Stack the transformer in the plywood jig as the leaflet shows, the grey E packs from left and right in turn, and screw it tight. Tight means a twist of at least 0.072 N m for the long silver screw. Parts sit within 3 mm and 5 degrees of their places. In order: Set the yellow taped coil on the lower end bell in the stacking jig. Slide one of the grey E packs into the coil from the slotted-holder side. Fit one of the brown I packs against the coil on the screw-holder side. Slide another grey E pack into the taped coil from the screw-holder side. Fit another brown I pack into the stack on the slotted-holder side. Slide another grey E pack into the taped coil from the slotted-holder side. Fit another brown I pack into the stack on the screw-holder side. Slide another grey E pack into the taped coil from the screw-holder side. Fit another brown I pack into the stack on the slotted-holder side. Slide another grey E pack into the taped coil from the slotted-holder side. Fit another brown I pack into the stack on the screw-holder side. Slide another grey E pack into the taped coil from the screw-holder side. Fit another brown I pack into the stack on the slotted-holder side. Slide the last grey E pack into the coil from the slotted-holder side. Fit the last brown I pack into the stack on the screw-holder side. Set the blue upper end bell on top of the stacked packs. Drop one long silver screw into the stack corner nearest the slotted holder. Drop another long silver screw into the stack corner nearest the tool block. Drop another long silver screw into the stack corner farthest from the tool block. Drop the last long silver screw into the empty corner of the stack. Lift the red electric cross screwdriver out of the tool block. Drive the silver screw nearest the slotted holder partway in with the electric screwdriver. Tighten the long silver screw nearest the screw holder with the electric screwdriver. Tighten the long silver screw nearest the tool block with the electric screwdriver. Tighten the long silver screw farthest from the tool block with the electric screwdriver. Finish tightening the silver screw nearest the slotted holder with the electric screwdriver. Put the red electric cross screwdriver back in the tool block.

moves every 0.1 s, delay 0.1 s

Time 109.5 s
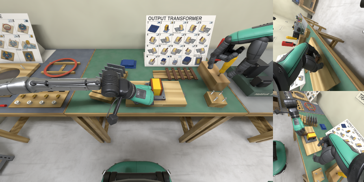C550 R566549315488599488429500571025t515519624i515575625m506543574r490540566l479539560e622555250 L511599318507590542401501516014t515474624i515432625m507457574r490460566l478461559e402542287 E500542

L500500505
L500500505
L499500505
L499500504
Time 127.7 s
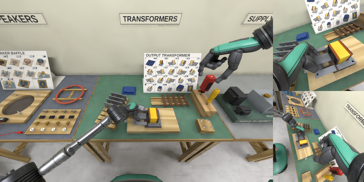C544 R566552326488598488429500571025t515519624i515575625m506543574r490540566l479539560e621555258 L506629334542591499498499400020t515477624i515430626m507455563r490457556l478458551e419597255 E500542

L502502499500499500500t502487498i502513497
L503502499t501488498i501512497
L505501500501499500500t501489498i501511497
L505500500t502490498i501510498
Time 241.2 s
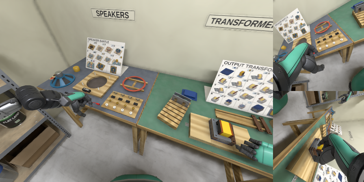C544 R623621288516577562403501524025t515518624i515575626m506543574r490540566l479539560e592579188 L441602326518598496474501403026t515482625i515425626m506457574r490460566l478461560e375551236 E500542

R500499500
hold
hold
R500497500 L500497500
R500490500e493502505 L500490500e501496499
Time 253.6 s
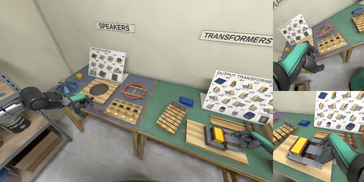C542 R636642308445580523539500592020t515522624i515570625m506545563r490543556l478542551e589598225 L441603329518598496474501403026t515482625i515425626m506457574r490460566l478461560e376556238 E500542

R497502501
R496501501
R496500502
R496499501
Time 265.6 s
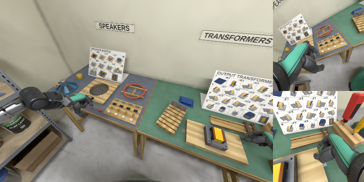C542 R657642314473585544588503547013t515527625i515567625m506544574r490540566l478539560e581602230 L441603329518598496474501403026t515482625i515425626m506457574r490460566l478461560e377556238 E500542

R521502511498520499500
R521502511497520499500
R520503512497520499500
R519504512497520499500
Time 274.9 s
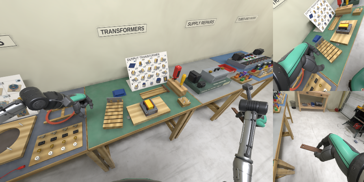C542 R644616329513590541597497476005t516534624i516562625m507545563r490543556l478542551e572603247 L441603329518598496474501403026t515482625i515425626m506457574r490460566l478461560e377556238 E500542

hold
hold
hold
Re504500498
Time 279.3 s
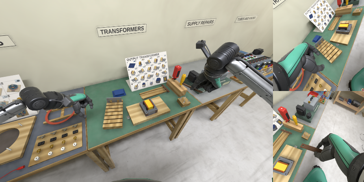C542 R568582348470593521591521536005t516534624i516562625m507545563r490543556l478542551e613562270 L441603329518598496474501403026t515482625i515425626m506457574r490460566l478461560e377556238 E500542

R448513509503492496500e472513526
R448516509503493496500e471513524
R449518508504494496500
R451521507504494496500
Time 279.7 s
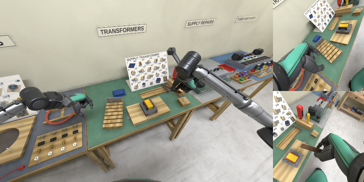C542 R546589352474594522588514546005t516534624i516562625m507545563r490543556l478542551e600567281 L441603329518598496474501403026t515482625i515425626m506457574r490460566l478461560e377556238 E500542

R453525506504495495500
R457531505505497496500
R461535504505498496500t501518494i503481492
R467540501505500497500e475514503
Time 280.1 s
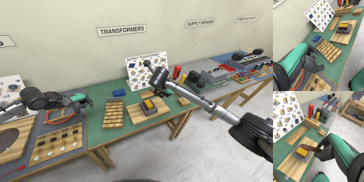C542 R527602354479594526586505551005t516534624i516562625m507545563r490543556l478542551e587573286 L441603329518598496474501403026t515482625i515425626m506457574r490460566l478461560e377556238 E500542

R474544499505502498500e479515499
R484548497505505499500e484517494
R492550495505506501500e487522487
R499547494505507502500
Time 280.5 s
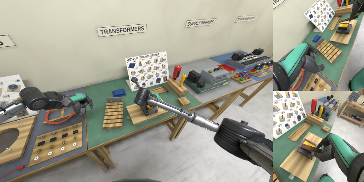C542 R519622354482592534589500547005t516533624i516561625m507545563r490543556l478542551e579581284 L441603329518598496474501403026t515482625i515425626m506457574r490460566l478461560e377556238 E500542

R503541493504507502500
R504528495503505501500
R503517496502503501500
R501507498
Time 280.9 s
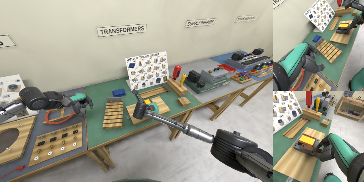C542 R520635352483590539592500540005t516533624i516561625m507545563r490543556l478542551e577586279 L441603329518598496474501403026t515482625i515425626m506457574r490460566l478461560e377556238 E500542

hold
R500499500
hold
hold
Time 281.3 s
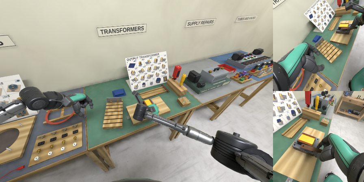C542 R520636352483590539592500539005t516533624i516561625m507545563r490543556l478542551e577586279 L441603329518598496474501403026t515482625i515425626m506457574r490460566l478461560e377556238 E500542

hold
hold
R500500500
R500502500500499499500
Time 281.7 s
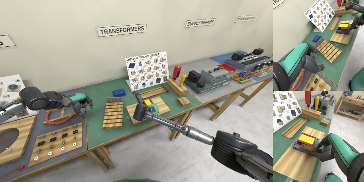C542 R520636352483590539592500539005t516533624i516561625m507545563r490543556l478542551e577586279 L441603329518598496474501403026t515482625i515425626m506457574r490460566l478461560e377556238 E500542

R500505499501498498500
R501508499501497498500
R501511499501498498500
R501511499501499498500
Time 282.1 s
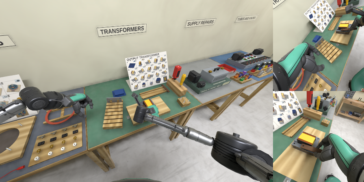C542 R520639351485590540591497542005t516533624i516561625m507545563r490543556l478542551e577587278 L441603329518598496474501403026t515482625i515425626m506457574r490460566l478461560e377556238 E500542

R500511499
R500509500
R500506500
R500503499
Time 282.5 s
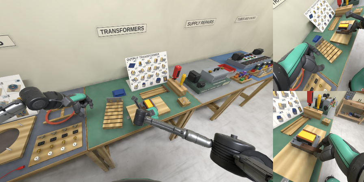C542 R520643351485590540590496543005t516533624i516561625m507545563r490543556l478542551e576588278 L441603329518598496474501403026t515482625i515425626m506457574r490460566l478461560e377556238 E500542

hold
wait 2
Rt500510497i501491497
Rt501500500i500499500
Rt500499500i500501500
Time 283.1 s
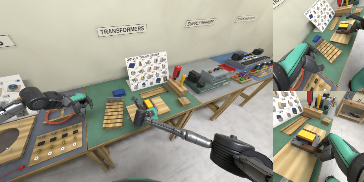C542 R520644351485590540590496543006t516532625i515562625m507545563r490543556l478542551e576588278 L441603329518598496474501403026t515482625i515425626m506457574r490460566l478461560e377556238 E500542

Rt500498500i500501500
Rt500498500i500502500
Rt500498500i500502500
R500500500t500497500i500503500
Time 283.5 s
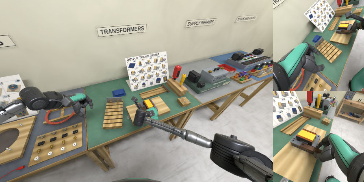C542 R520644351485590540590496543010t516529625i515564625m507545563r490543556l478542551e576588278 L441603329518598496474501403026t515482625i515425626m506457574r490460566l478461560e377556238 E500542

Rt500496500m500499505r500499502l500499501
Ri500502500m500498507r500498506l501498505
Rm499499508r500499505l500498504
Rm500498504r500499503l501499506
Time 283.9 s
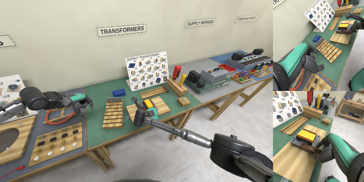C542 R520644351485590540590496543014t515526625i515567625m507543569r490541560l478540555e576588278 L441603329518598496474501403026t515482625i515425626m506457574r490460566l478461560e377556238 E500542

Ri500501501m500499503r500498504
Rm500500502l501499504
Rr500499503l500500502
R501498500m500501502r500500502l500500501
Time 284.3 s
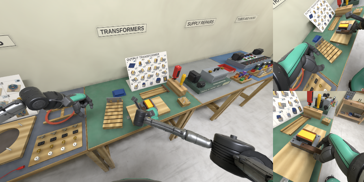C542 R520644351485590540590496543015t515526625i515568626m506542572r490539564l479539559e576588278 L441603329518598496474501403026t515482625i515425626m506457574r490460566l478461560e377556238 E500542

R501495498
R503494494r500501501e506497500
R505493488e510497498
R506494483500502500500
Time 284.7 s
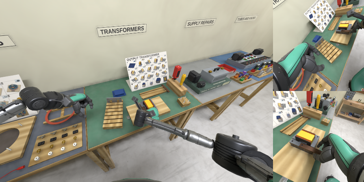C542 R521642348485590540590496543015t515526625i515568626m507543574r490540566l479539559e578587277 L441603329518598496474501403026t515482625i515425626m506457574r490460566l478461560e377556238 E500542

R505497479500504501500
R501500479499506502500
R497503481499509502500
R494505486499510502500
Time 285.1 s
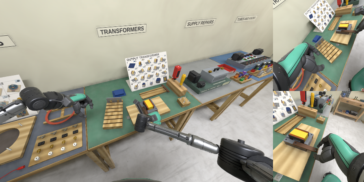C542 R522641340487590541594498534015t515526625i515568626m507543574r490540566l479539559e579590274 L441603329518598496474501403026t515482625i515425626m506457574r490460566l478461560e377556238 E500542

R494506490499509501500
R495506495499506501500
R497505498500503501500
hold
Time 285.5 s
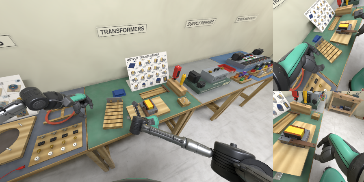C542 R520644337489590541597500525015t515526625i515568626m507543574r490540566l479539559e575592272 L441603329518598496474501403026t515482625i515425626m506457574r490460566l478461560e377556238 E500542

hold
R500500500
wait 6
R500499501
R500499502
R500499503
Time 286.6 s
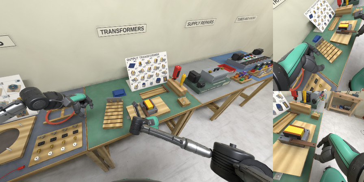C542 R520644337489590541597500525015t515526625i515568626m507543574r490540566l479539559e575592272 L441603329518598496474501403026t515482625i515425626m506457574r490460566l478461560e377556238 E500542

R499500504
R498500505499500499500
R498500505
R498499506
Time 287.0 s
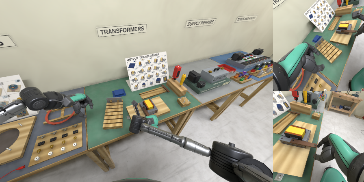C542 R519644339490591540597500525015t515526625i515568626m507543574r490540566l479539559e573592274 L441603329518598496474501403026t515482625i515425626m506457574r490460566l478461560e377556238 E500542

R498499506
R498500505i499499499e499497505
R498500505
R498500505
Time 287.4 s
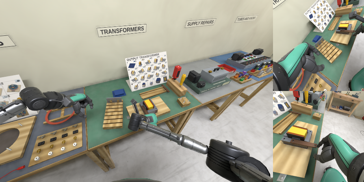C542 R519644342490591541597500525015t515526625i515568625m507543574r490540566l479539559e572591275 L441603329518598496474501403026t515482625i515425626m506457574r490460566l478461560e377556238 E500542

R498499505
R498499505
R498500505i500501500
R498500505
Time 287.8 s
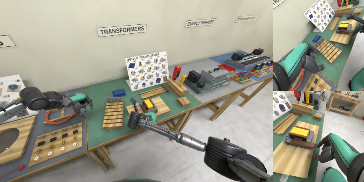C542 R518644344490591540597500525015t515526625i515567625m507543574r490540566l479539559e570591276 L441603329518598496474501403026t515482625i515425626m506457574r490460566l478461560e377556238 E500542

R497499506
R497500506
R498500505
R498500504
